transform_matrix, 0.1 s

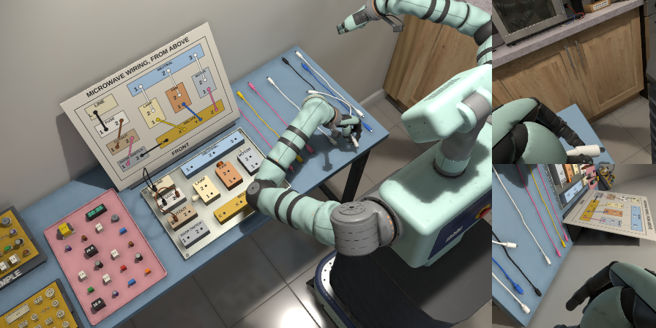R 589 -204 209, 52 -16 -84, 24 97 -4, 11, tips 13 23 104, 13 56 105, 5 37 63. L 336 -42 45, -42 0 -91, -1 100 0, 1, tips 12 -29 104, 14 -48 105, 6 -38 52. Base. Camera -118 599 1289, 42 -23 -88, -58 -81 -6
right matrix: -0.822 0.243 0.515 0.589 0.184 0.969 -0.164 -0.204 -0.539 -0.040 -0.841 0.209; gripper: 0.011; thumb: 0.013 0.023 0.104; index: 0.013 0.056 0.105; middle: 0.005 0.037 0.063
left matrix: -0.906 -0.005 -0.422 0.336 -0.005 1.000 -0.002 -0.042 0.422 0.000 -0.906 0.045; gripper: 0.001; thumb: 0.012 -0.029 0.104; index: 0.014 -0.048 0.105; middle: 0.006 -0.038 0.052
base: 0.000 0.000 0.000

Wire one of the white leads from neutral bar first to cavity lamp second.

right matrix: -0.822 0.243 0.515 0.589 0.185 0.969 -0.163 -0.206 -0.539 -0.038 -0.842 0.208
left matrix: -0.907 -0.005 -0.422 0.336 -0.005 1.000 -0.002 -0.044 0.422 0.001 -0.907 0.045; gripper: 0.000; thumb: 0.013 -0.040 0.101; index: 0.015 -0.038 0.101
